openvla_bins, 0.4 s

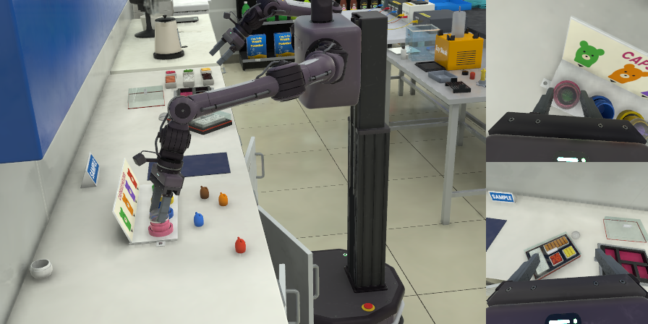R -105 -416 2437, -70 70 14, -29 -46 84, 110. L -225 135 1626, -25 94 23, -44 -32 84, 52. Base. Camera 1664, -6 -92 -39

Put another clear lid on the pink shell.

128 128 128 128 128 128 255 128 127 129 128 128 128 104 128 128 128
